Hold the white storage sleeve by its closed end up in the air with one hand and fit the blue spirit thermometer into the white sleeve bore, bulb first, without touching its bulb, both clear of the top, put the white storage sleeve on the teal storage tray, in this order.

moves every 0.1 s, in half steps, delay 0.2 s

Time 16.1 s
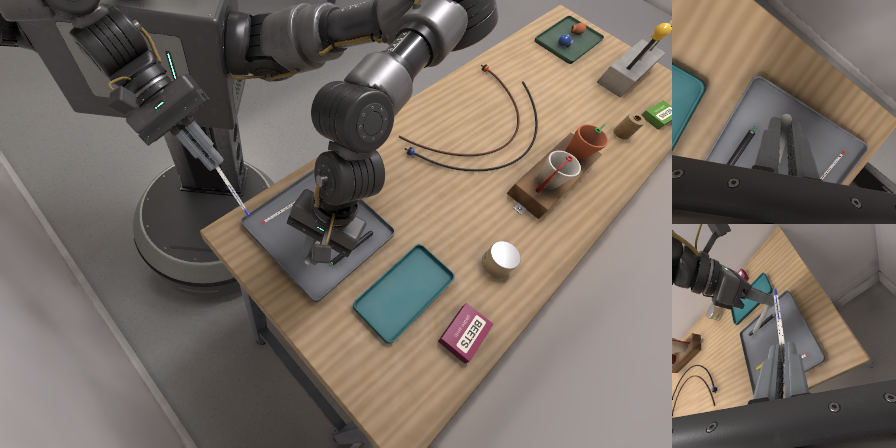C559 R466626350564563456423546455004e368567355 L505651321476596486408482534010e552572386

R500498500 L487468458504438550500
L487468461509440553500
L487470461512442556500
L485472465516444558500
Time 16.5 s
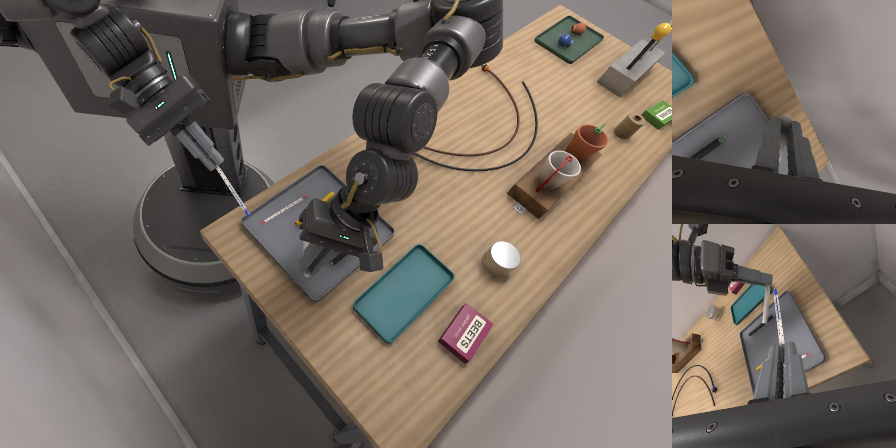C559 R466625350564563456423546455004e368567355 L503644313454585473413451494010e561583391

L482474470519448558500
L479474479520454557500
L475474490519460552500
L473480505513476536500
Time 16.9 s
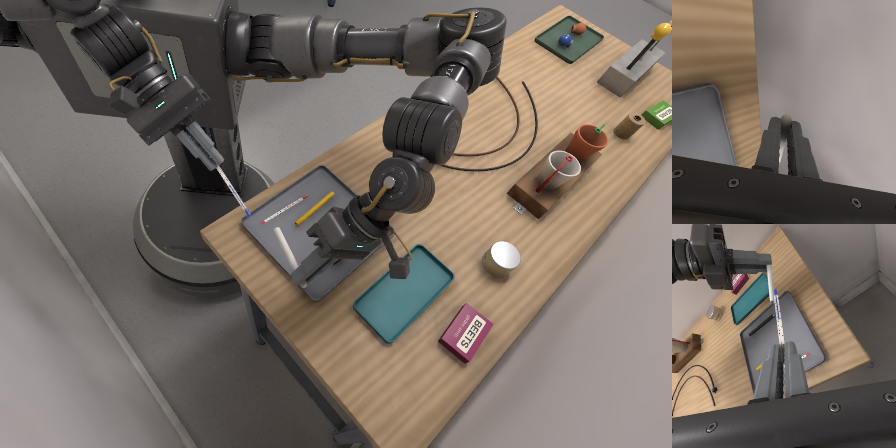C559 R466625350564563456423546455004e368567355 L500639307436567463446426460010e567594394

L475484517506488519500
L483490514
L491496508500500500500
hold
